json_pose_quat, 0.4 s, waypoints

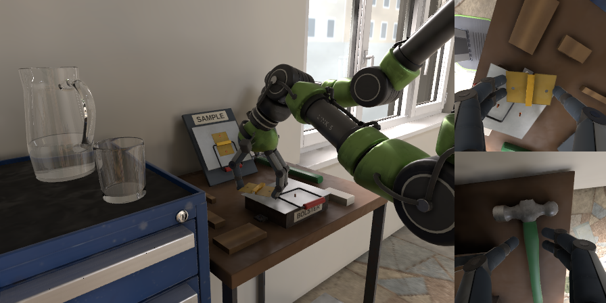R 668 -368 52, 0 0 -100, -36 -93 0, 36, tips 0 -27 145, 12 26 147, -12 26 146. L 509 -4 78, -1 1 -100, 100 3 -1, 73, tips 0 45 145, 12 -45 147, -12 -45 146. Base. Camera 206 616 360, 50 -82 -28, -85 -52 -2
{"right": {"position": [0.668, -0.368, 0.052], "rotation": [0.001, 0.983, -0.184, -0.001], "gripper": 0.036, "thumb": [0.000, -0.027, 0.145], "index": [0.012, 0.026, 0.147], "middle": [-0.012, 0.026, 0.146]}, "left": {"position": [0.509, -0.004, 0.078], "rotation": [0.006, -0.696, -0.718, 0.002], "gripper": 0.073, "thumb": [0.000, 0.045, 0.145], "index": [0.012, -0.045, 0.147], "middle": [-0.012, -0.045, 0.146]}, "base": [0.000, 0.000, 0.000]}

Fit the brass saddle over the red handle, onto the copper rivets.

{"right": {"position": [0.669, -0.368, 0.052], "rotation": [-0.003, 0.983, -0.186, -0.002], "thumb": [0.000, -0.028, 0.145], "index": [0.012, 0.027, 0.147], "middle": [-0.012, 0.028, 0.147]}, "left": {"position": [0.488, -0.035, 0.072], "rotation": [0.007, -0.791, -0.612, 0.001], "gripper": 0.058, "thumb": [0.000, 0.040, 0.145], "index": [0.012, -0.041, 0.147], "middle": [-0.012, -0.041, 0.146]}}
